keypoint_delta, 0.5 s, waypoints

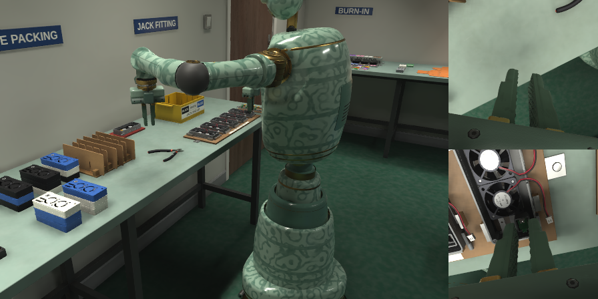R 142 560 1907, 1 100 2, 50 -2 87, 13. L -260 414 1243, -1 100 0, 96 1 29, 13. Base. Camera 607, 0 38 92, 100 0 0

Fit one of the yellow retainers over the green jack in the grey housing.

R504492506 L500500500 B500500500
